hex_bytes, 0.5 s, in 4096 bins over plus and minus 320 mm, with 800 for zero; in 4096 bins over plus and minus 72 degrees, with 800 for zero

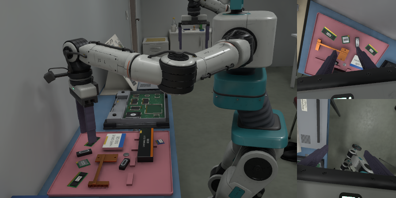R 232 284 1538, 0 100 0, 100 0 -4, 128. L -203 400 782, 0 100 0, -49 0 87, 69. Base. Camera 503, -1 35 94, 100 4 0

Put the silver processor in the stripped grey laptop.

8008008008008008000008A78039517EE802818905800800800
